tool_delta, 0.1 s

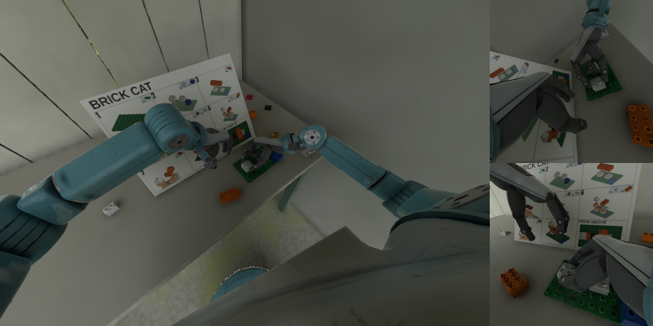R 12 458 322, -57 69 -44, -64 -3 77, 14, tips 16 26 124, 15 66 125, 6 45 63. L -75 406 311, -1 100 -1, -50 -1 -86, 53, tips 15 -13 125, 21 -81 125, 4 -80 125. Base. Camera 486, 0 81 58, 100 0 0

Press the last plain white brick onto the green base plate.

R499501502500500500486t502524492i503477492m500500500 L500500500500500500499t500500500i500500500m500500500 B500500500
